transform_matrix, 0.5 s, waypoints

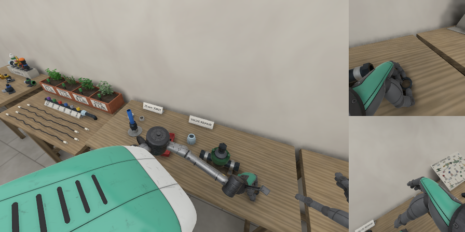R 441 -331 315, 61 70 -37, 79 -54 28, 96, tips 15 -12 123, 21 106 124, 4 106 125, -13 107 122, -28 104 102. L 520 -239 -3, 9 -51 -86, -99 -16 0, 21, tips 17 -21 106, 17 -69 107, 6 -44 73, -10 -40 64, -21 -39 58. Base. Camera 80 -144 748, 57 46 -68, 60 -80 -4
right matrix: 0.002 0.793 0.610 0.441 0.461 -0.542 0.703 -0.331 0.887 0.280 -0.367 0.315; gripper: 0.096; thumb: 0.015 -0.012 0.123; index: 0.021 0.106 0.124; middle: 0.004 0.106 0.125; ring: -0.013 0.107 0.122; little: -0.028 0.104 0.102
left matrix: 0.136 -0.987 0.086 0.520 -0.845 -0.161 -0.509 -0.239 0.517 -0.004 -0.856 -0.003; gripper: 0.021; thumb: 0.017 -0.021 0.106; index: 0.017 -0.069 0.107; middle: 0.006 -0.044 0.073; ring: -0.010 -0.040 0.064; little: -0.021 -0.039 0.058
base: 0.000 0.000 0.000

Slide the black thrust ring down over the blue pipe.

right matrix: 0.002 0.792 0.610 0.441 0.461 -0.542 0.703 -0.331 0.887 0.280 -0.367 0.315
left matrix: 0.136 -0.987 0.087 0.519 -0.845 -0.161 -0.509 -0.239 0.517 -0.005 -0.856 0.007; gripper: 0.004; thumb: 0.017 -0.026 0.105; index: 0.018 -0.065 0.107; middle: 0.006 -0.044 0.067; ring: -0.010 -0.040 0.059; little: -0.020 -0.040 0.055
